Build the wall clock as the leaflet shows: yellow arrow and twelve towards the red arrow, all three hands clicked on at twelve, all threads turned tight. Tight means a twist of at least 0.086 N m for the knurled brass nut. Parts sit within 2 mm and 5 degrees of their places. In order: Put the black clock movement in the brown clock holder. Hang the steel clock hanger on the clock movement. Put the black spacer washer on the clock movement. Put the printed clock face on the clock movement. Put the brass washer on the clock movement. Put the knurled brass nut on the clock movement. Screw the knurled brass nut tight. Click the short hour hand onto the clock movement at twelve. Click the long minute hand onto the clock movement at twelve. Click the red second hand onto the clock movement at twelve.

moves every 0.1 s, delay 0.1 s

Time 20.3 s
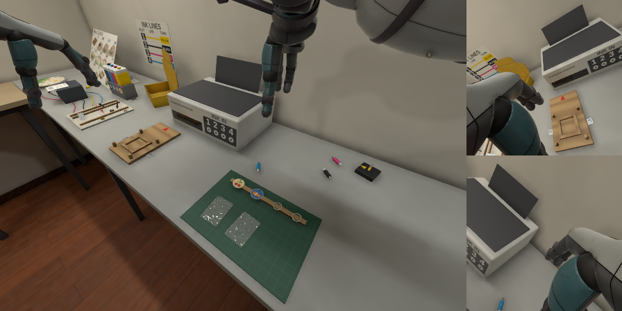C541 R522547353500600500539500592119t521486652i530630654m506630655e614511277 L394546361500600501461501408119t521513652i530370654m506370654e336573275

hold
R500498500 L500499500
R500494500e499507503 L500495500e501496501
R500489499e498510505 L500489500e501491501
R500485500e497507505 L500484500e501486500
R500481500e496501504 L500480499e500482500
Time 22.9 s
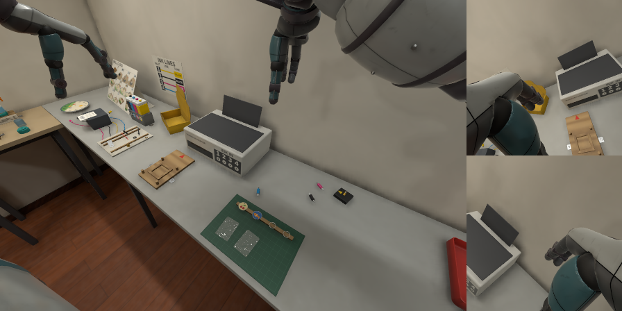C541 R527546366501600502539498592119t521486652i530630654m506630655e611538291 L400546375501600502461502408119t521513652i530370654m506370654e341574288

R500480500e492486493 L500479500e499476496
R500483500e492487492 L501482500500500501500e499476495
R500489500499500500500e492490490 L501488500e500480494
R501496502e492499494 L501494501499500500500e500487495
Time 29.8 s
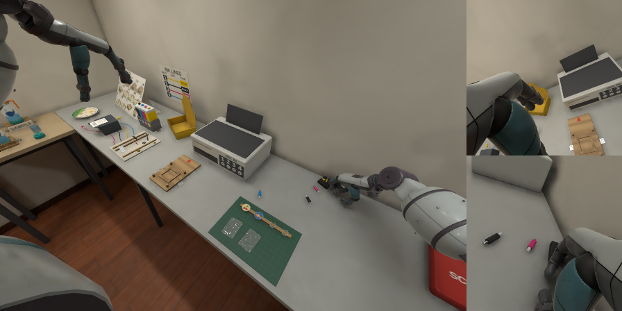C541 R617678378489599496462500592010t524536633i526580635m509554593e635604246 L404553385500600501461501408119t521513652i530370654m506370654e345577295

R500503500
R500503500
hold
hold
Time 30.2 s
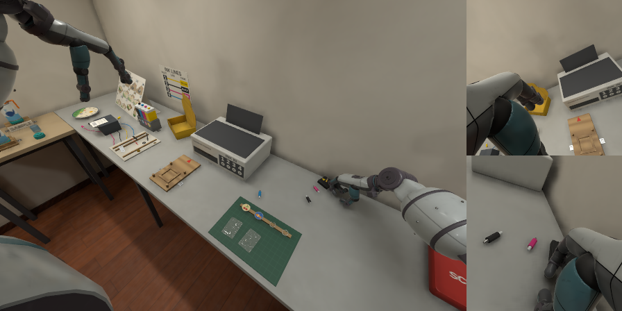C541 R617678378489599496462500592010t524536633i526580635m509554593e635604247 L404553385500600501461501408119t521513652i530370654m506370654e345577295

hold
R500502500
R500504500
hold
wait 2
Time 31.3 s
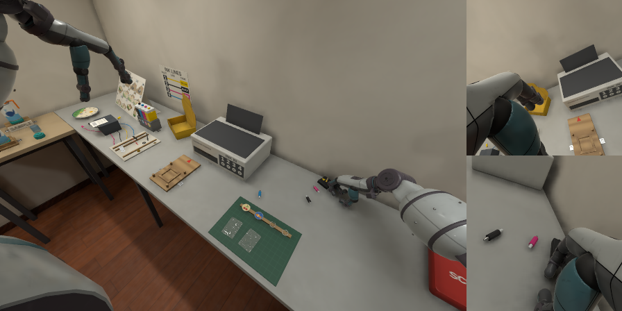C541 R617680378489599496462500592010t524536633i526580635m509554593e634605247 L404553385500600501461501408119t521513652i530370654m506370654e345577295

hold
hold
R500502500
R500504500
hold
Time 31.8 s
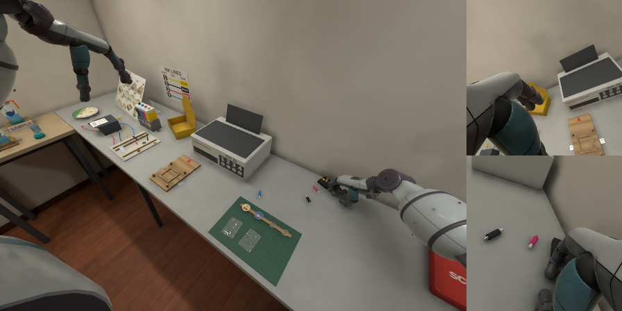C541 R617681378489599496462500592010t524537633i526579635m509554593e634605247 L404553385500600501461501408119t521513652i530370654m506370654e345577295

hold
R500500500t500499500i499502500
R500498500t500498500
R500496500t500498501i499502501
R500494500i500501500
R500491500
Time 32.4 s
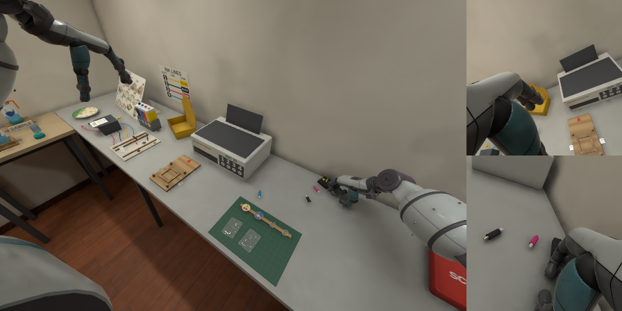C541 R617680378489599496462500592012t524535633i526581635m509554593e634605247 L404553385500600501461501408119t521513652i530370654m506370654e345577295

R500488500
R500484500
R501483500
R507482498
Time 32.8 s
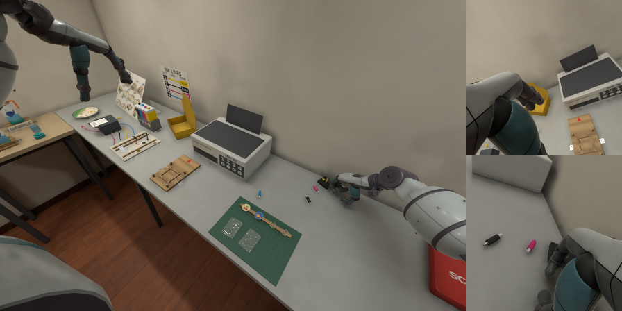C541 R617676378489599496462500592013t524535634i526582635m509554593e636603246 L404553385500600501461501408119t521513652i530370654m506370654e345577295

R512482495
R516482493e510489492
R516483493e510488492
R516483493
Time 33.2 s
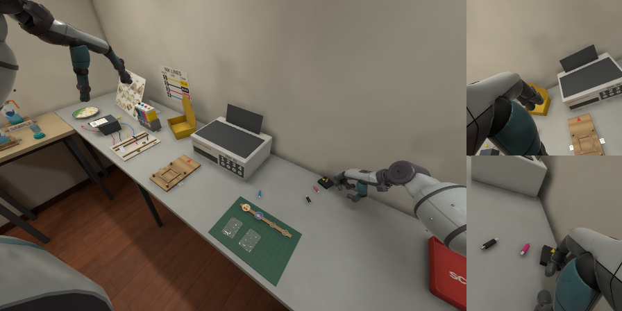C541 R622668376490599496462500592013t524535634i526582635m509554593e640599243 L404553385500600501461501408119t521513652i530370654m506370654e345577295

R515484494
R510490496
R503496499
hold
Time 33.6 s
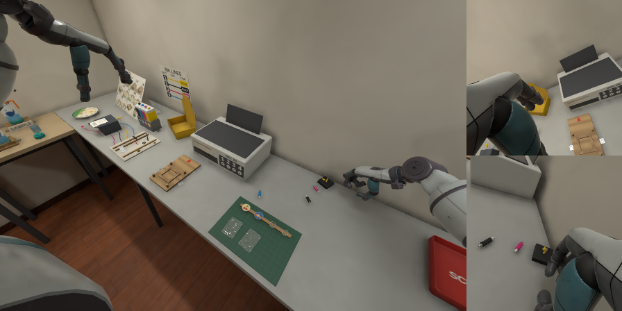C541 R627662374489599496462500592013t524535634i526582635m509554593e642597241 L404553385500600501461501408119t521513652i530370654m506370654e345577295

hold
R491497494500504500500t500502499i500498500
R481494486500509500500m500500499
R472491480500516500500t501505499i501496499m500500497
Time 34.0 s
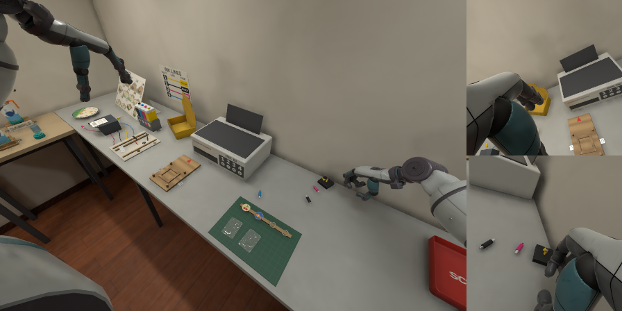C541 R625662372489599496465500594011t524536633i526581635m509554593e642597240 L404553385500600501461501408119t521513652i530370654m506370654e345577295

R467490479500522500500t500499500i500499500m500500499e510502469
R465490482500527500500t500502499i500497499m500500499e500517473
R467492486500531500500t500497501i500501501m500500502e492526480
R470493492500534500500t500500501
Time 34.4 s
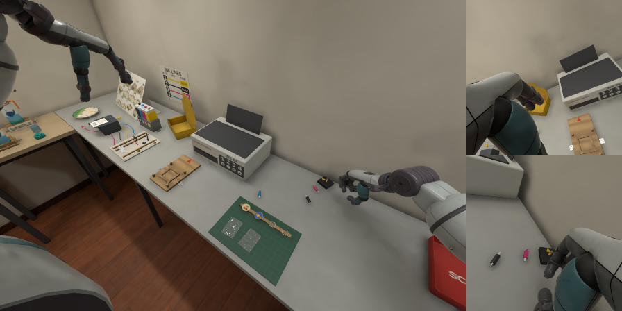C541 R612658365489599500497500600008t524538632i526578635m509554591e646599229 L404553385500600501461501408119t521513652i530370654m506370654e345577295

R474493497500536500500
R477495501500538500500
R482496505500539500500
R485498509499539499500e471524532
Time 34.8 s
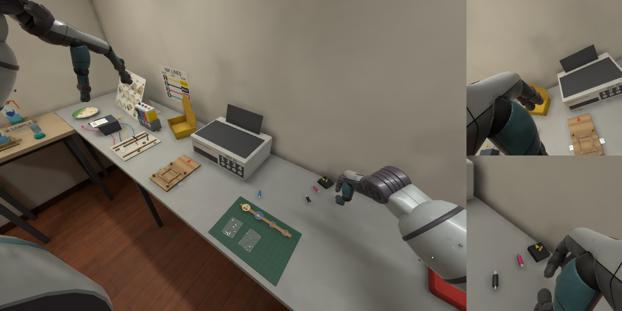C541 R601655364489599507553500585010t524537634i526579636m509554593e637612230 L404553385500600501461501408119t521513652i530370654m506370654e345577295

R489499513499538499500e468520540
R492501517498538499500e464518545
R496502520498538499500e460515548
R501502525498539499500e457510552
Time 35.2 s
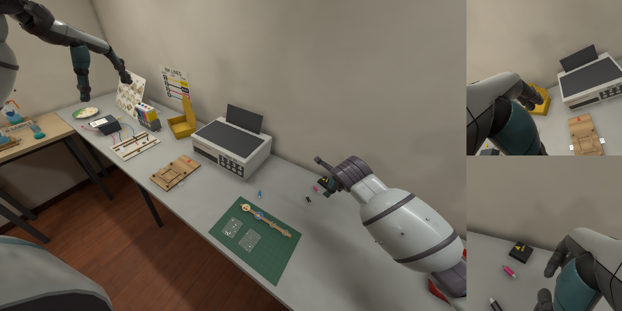C541 R598655370493599512589501546010t524537634i526580636m509554593e623620246 L404553385499600501461501408119t521513652i530370654m506370654e345577295

R507503529498539499500e456504554
R513506533498536499500e457498555
R519507537499532498500e459490553
R521507535499526498500e465484547
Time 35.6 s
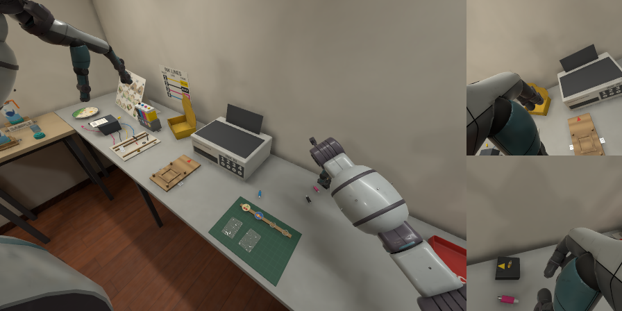C541 R603656383499599513600501497009t524537634i526580636m509554593e607619266 L404553385499600501461501408119t521513652i530370654m506370654e345577295

R521506530499519499500e473482539
R516505519499512499500
R508503509
hold
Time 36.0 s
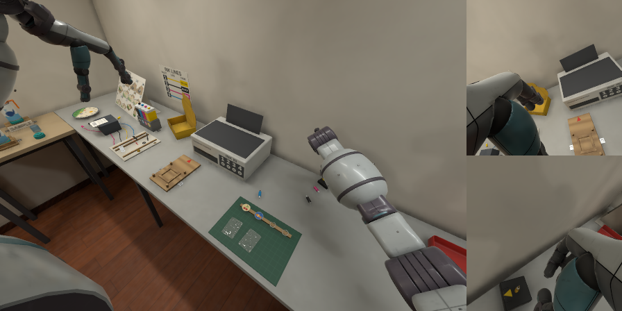C541 R610658392502599512598501478009t524537634i526580636m509554593e599614277 L404553385499600501461501408119t521513652i530370654m506370654e345577295

hold
R500502501
R502510508
R504519516
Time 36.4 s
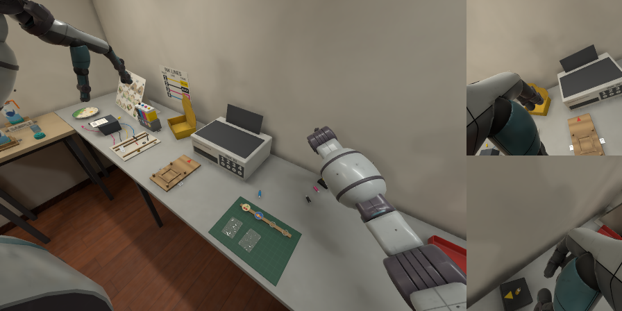C541 R610658393503599512598500478009t524537634i526580636m509554593e599614278 L404553385500600501461501408119t521513652i530370654m506370654e345577295

R504524520
R505525518
R503525511
R501524504
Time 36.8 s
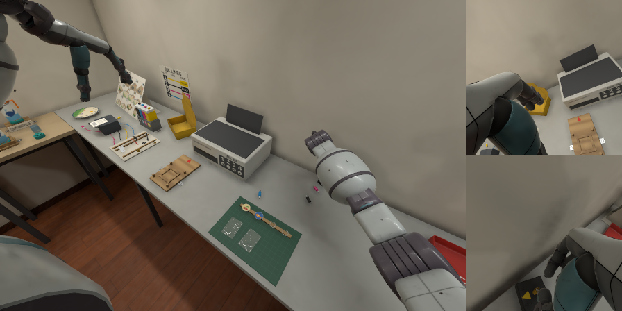C541 R612669400502599512598500478009t524537634i526580636m509554593e591612284 L404553385500600501461501408119t521513652i530370654m506370654e345577295

R500520500
R500515500
R500509500
R499506500
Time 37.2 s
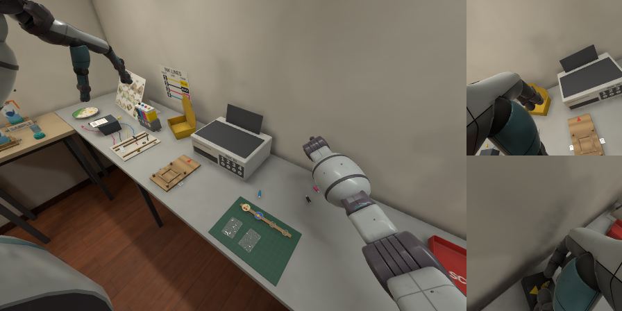C541 R612675401503599512598500478009t524537634i526580636m509554593e589613284 L404553385500600501461501408119t521513652i530370654m506370654e345577295

R500503500
hold
hold
hold
R500502500
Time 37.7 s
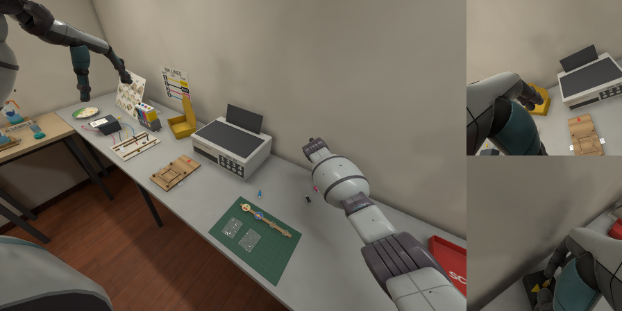C541 R612676400503599512598500478009t524537634i526580636m509554593e589613284 L404553385500600501461501408119t521513652i530370654m506370654e345577295

R500504500
hold
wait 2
R500501500t500501501i500498500
R500499500t500504501i500495500
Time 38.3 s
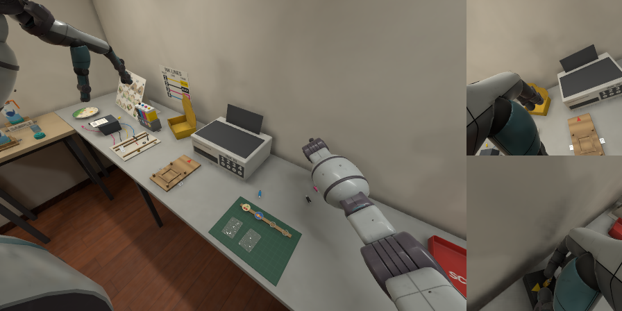C541 R612677401503599512598500478008t524538633i526579636m509554593e589613284 L404553385500600501461501408119t521513652i530370654m506370654e345577295

R501499500t500504500i500495500
Rt500504500i501495500
R501500500t500503500i501495500
Ri501495500
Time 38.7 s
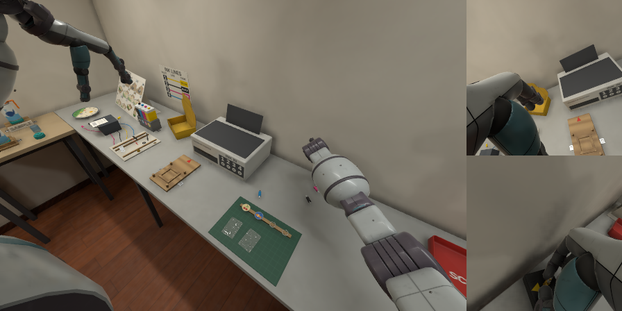C541 R612676400503599512598500478001t524542633i527573636m509554593e589613284 L404553385500600501461501408119t521513652i530370654m506370654e345577295

Rt499503500i500495500
Rt499504500i500495500
Rt500500499i500499500
Rt501501498i501498498m500500499
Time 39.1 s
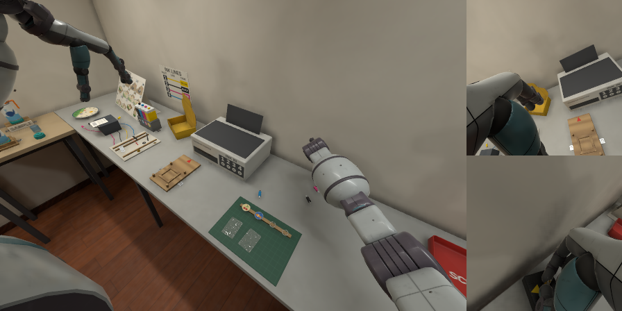C541 R612676400503599512598500478000t524544634i527569636m509554593e589613284 L404553385500600501461501408119t521513652i530370654m506370654e345577295

Rt501503498i501496497m500500496
Rt501505498i501495497
Rm500500496
Rt501505498i501495498m500500496
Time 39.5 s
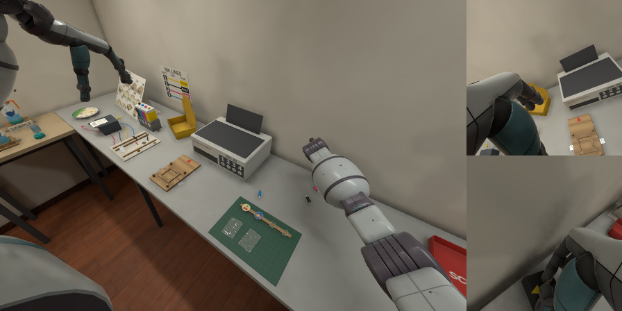C541 R612676400503599512598500478000t524544633i528568635m509555589e589613284 L404553385500600501461501408119t521513652i530370654m506370654e345577295

Rm500500496
R500496500m500500496
R500492500m500500496e505496500
R500486500
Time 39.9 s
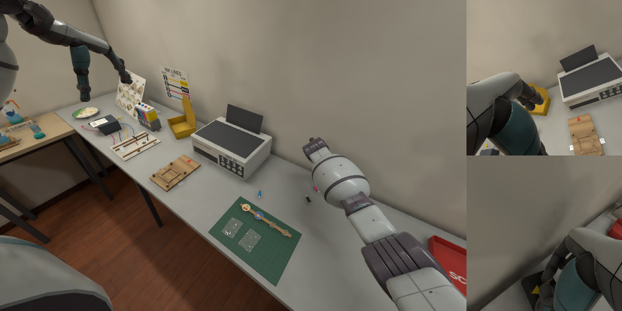C541 R612675400503599512598500478000t524545633i528567635m509555584e589613284 L404553385500600501461501408119t521513652i530370654m506370654e345577295

R501483499m500500496
R500479496499497500500
R498475493499494500500
R493473483500486500500m500501498
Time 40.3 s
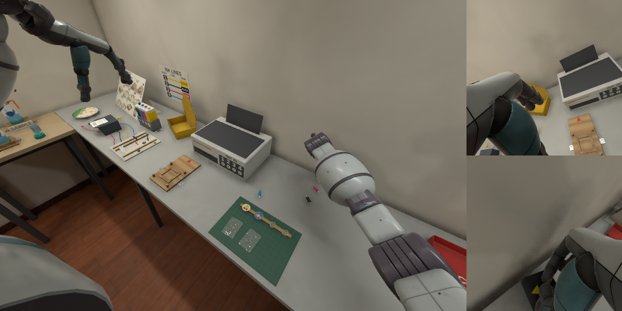C541 R612668399503599512598500481000t524545633i528567635m509555580e592612283 L404553385500600501461501408119t521513652i530370654m506370654e345577295

R489473471500478500500e543515457
R486477458500471500500e551516445
R483479453500468501500e551511440
R481484450500466501500e548507438
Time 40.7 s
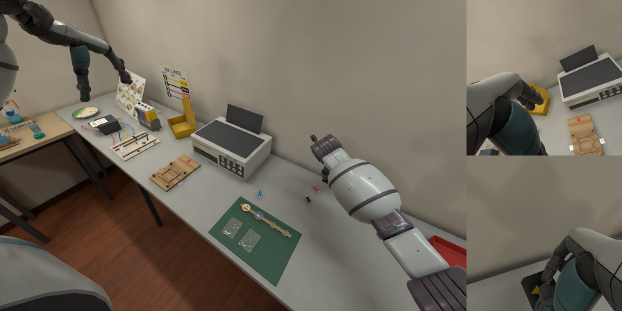C541 R606656384499599513598498519000t524545633i528567635m509556578e612618262 L404553385500600501461501408119t521513652i530370654m506370654e345577295

R480488450499465501500e545501439
R479491449499465501500e542497439
R479492449499465502500e540491440
R479495448499465502500e538486440
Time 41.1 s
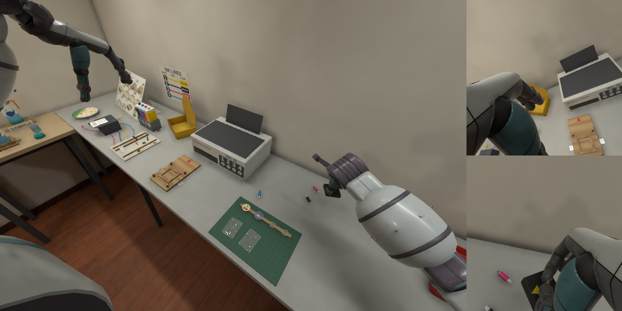C541 R598652366495599511582497557000t524545633i528567635m509556578e626618243 L404553385500600501461501408119t521513652i530370654m506370654e345577295

R480496449499465502500e535481442
R480496450499465502500e532477445
R481497454500467502500e528475450
R484499462500471502500
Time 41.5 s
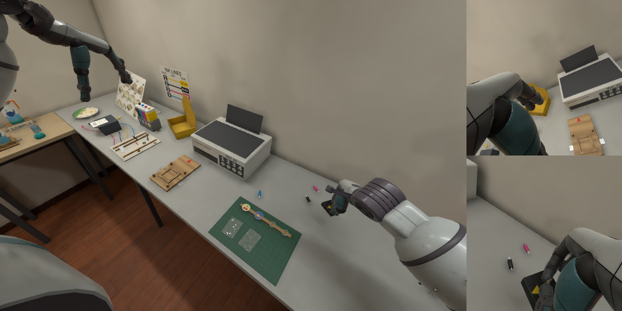C541 R590651346491599507545498589000t524545633i528567635m509556578e640611221 L404553385500600501461501408119t521513652i530370654m506370654e345577295

R488500472499477502500
R494501484499487502500
hold
hold
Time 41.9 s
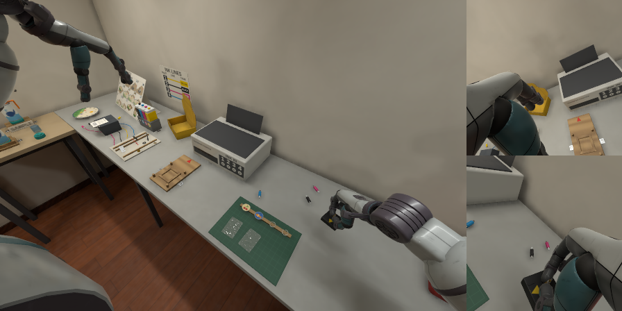C541 R586651336489599504520498598000t524545633i528567635m509556578e647604209 L404553385500600501461501408119t521513652i530370654m506370654e345577295

R500500501
R500500500500499501500
R500500500 B500501500
B500503500
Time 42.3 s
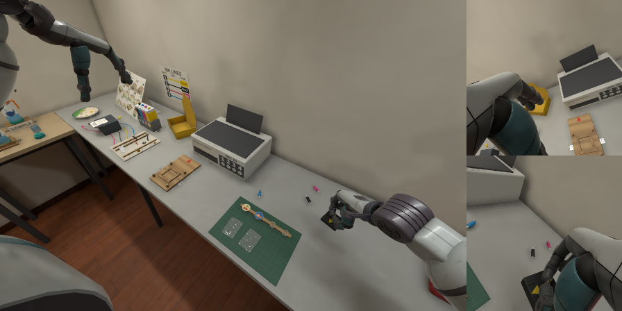C541 R586651336488599503520499598000t524545633i528567635m509556578e647604208 L404553385500600501461501408119t521513652i530370654m506370654e345577295

B500505500
B501507500
B501509500
B501511500
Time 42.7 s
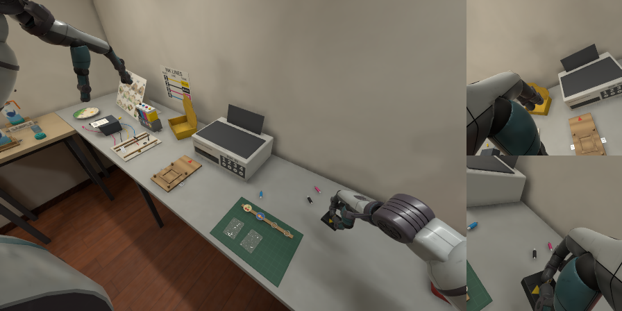C541 R586651336488599504519499598000t524545633i528567635m509556578e647604208 L404553385500600501461501408119t521513652i530370654m506370654e345577295

B501513500
B501515500
B501517500
B502519500
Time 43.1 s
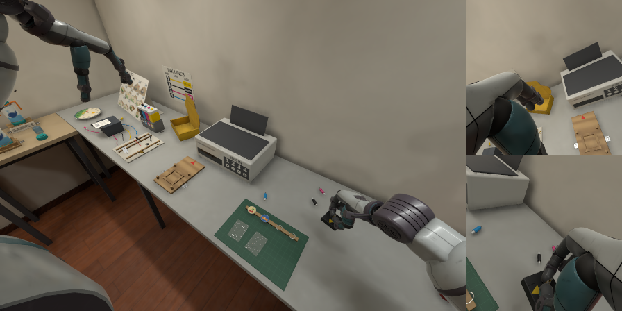C541 R586651336488599504519499598000t524545633i528567635m509556578e648604208 L404553385500600501461501408119t521513652i530370654m506370654e345577295

B502520501
B502522501
B502524500
B502526500
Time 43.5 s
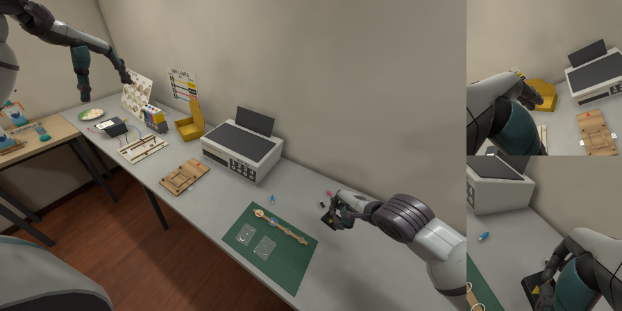C541 R586651336488599504520499598000t524545633i528567635m509556578e647604208 L404553385500600501461501408119t521513652i530370654m506370654e345577295

B502528500
B502529501
B502531500
B503532500
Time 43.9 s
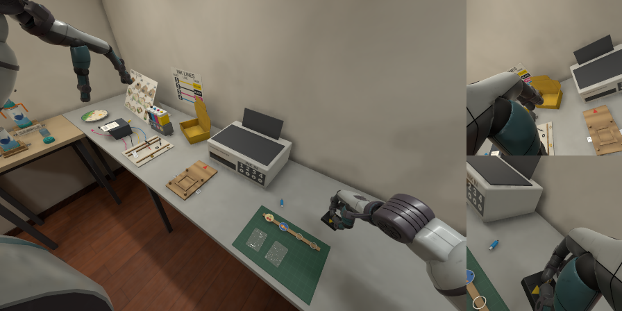C541 R586651336488599504519499598000t524545633i528567635m509556578e647604208 L404553385500600501461501408119t521514652i530370654m506370654e345577295

B503534500
B503535501
B503536501
B503537500
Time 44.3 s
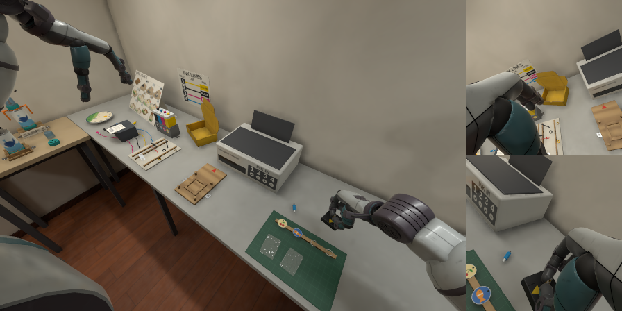C541 R586651336488599504520499598000t524545633i528567635m509556578e649604207 L404553385500600501461501408119t521513652i530370654m506370654e346577294

B503538500
B503539500
B503540501
B503541500
